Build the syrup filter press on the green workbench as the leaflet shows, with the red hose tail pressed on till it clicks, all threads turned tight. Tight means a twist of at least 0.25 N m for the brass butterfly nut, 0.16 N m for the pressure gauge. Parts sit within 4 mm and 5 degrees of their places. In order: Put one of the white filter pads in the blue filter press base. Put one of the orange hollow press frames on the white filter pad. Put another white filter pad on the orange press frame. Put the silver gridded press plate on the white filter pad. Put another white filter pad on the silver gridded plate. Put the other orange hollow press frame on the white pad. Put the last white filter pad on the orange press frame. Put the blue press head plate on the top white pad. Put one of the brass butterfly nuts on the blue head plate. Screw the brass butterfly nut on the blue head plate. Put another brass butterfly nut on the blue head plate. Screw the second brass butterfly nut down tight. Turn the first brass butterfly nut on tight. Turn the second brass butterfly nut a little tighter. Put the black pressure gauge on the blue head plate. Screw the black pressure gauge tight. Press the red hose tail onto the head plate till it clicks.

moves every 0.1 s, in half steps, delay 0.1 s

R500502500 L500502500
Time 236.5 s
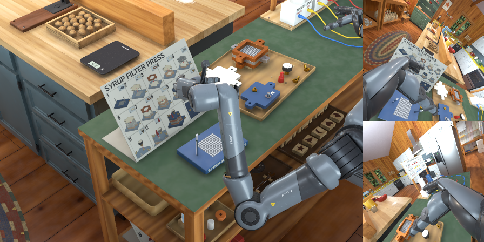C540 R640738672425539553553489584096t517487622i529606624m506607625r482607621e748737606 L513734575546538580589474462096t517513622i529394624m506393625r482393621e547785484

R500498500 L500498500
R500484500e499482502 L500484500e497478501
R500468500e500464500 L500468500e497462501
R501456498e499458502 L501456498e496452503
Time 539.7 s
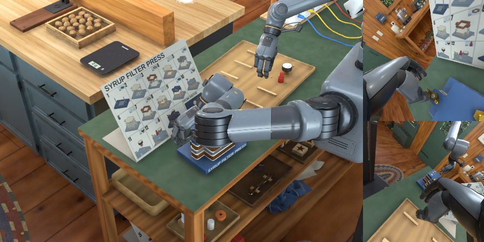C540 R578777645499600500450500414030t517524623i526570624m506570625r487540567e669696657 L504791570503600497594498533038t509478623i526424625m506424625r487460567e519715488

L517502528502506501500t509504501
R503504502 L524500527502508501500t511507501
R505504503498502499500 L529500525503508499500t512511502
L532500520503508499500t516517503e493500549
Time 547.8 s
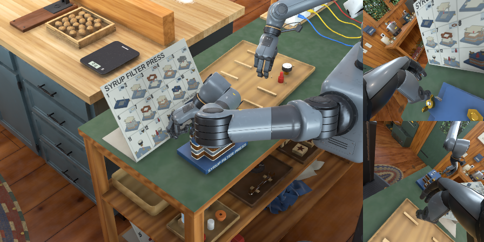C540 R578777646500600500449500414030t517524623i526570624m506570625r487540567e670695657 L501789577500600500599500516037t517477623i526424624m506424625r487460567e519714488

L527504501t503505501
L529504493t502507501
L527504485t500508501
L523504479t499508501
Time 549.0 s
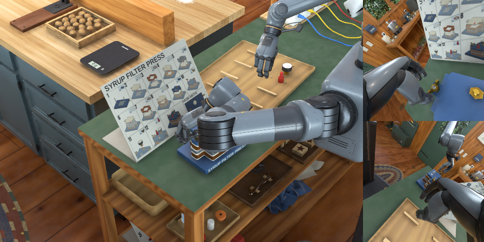C540 R579777646500600500449500414030t517524623i526570624m506570625r487540567e670695657 L505790568500600500599500516049t515489623i526424624m506424625r487460567e521713480

L474502502t500493500
L475502509t501492500
L479502513t501492500
L486502517t502492500e486502563
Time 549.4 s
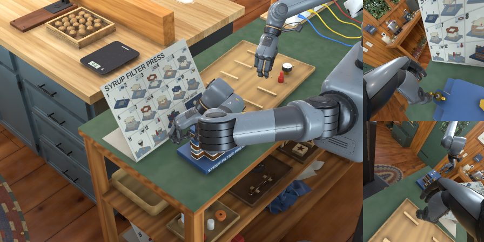C540 R578777646500600500449500414030t517524623i526570624m506570625r487540567e670695657 L501790569500600500599500516046t514486624i526424624m506424625r487460567e521714482

L493502521t503493499
L499500522
L506502522t504497499
L514502519t504499500
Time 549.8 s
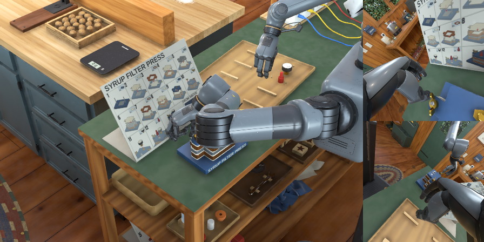C540 R578777646500600500449500414030t517524623i526570624m506570625r487540567e670695657 L499789574500600500599500516038t515478623i526424624m506424625r487460567e519713487

L522502514t504502501
L527502508t504504501
L528504499t503506501
L528504490t502508501
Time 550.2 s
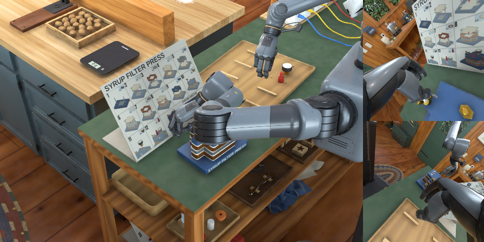C540 R578777646500600500449500414030t517524623i526570624m506570625r487540567e670695657 L503789578500600500599500516035t519476623i526424624m506424625r487460567e519714489

L525504484t500509501
L522504478t498509501
L516504472t497509501
L509504468t496507501
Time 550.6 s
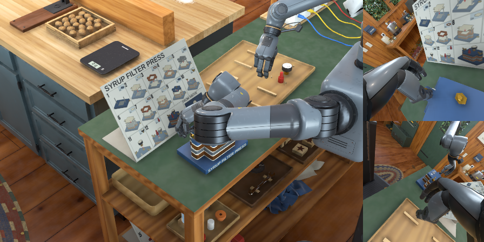C540 R578777646500600500449500414030t517524623i526570624m506570625r487540567e670695657 L508789575500600500599500516041t521482624i526424624m506424625r487460567e519714487

L501504466t495505500
L490504465
L497506480t495500500
R498500495 L515508506t496497500e488506559
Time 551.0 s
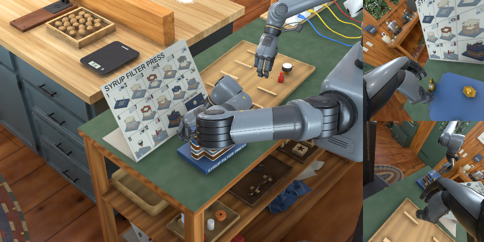C540 R579777646500600500449500414030t517524623i526570624m506570625r487540567e670695657 L508790570500600500599500516049t518490624i526424624m506424625r487460567e520714483

L523508517t497495500
R501502498 L512504511t501496500
Lt502496499
hold
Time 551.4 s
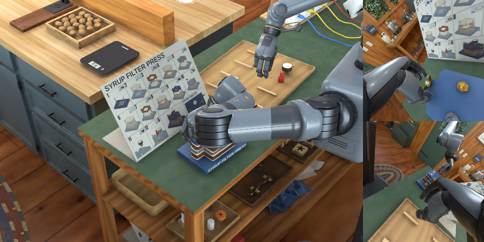C540 R578777647500600500449500414030t517524623i526570624m506570625r487540567e670695657 L511791573500600500599500516044t516484624i526424624m506424625r487460567e519714486

L499502493t501499500
hold
Lt500498500i500502500m500503500
L499504497500504500500t500495500i500504500m500505500
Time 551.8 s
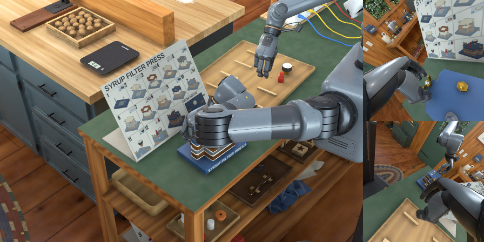C540 R578777646500600500449500414030t517524623i526570624m506570625r487540567e670695657 L512791573500600500599500516043t516483624i526424624m506424625r487460567e519714486

L497504496500506500500i500504500m500505500
L497504494500506500500t500495500i500504500m500505500
L497504494500506500500t500496500i500504500m500505500
Lt500496500i500504500
